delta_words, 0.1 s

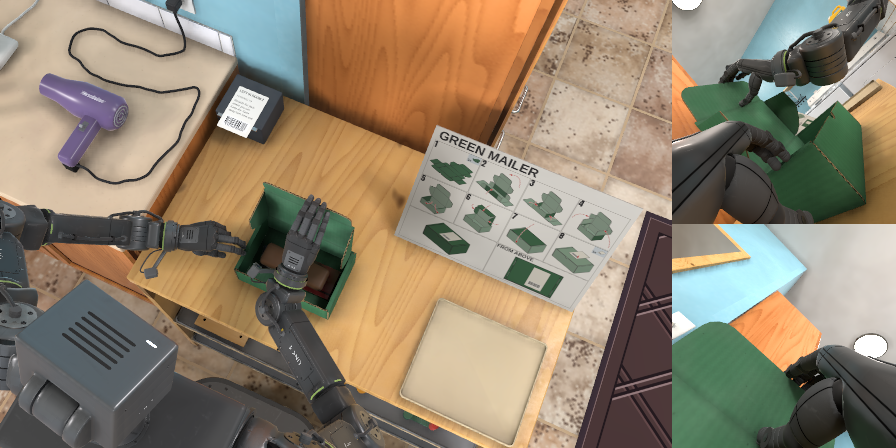R -26 1214 484, 42 4 91, 2 -100 4, 53, tips 13 16 105, 18 83 106, 3 81 105, -10 82 102, -23 79 90. L -202 1388 458, 66 75 -2, -75 66 2, 50, tips 12 -10 105, 20 -73 106, 5 -72 105, -8 -34 55, -18 -33 50. Base. Camera 2230, 2 94 35, 100 -2 0

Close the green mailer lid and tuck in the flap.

R left 5 down 8 near 13 tipaway 10 tipright 4 close 16t500500499i500491500m500488500r500499500l500491501 L right 1 down 5 tipleft 1 close 15t500500500i500510500m501508500r500500500l500500500 B500500500
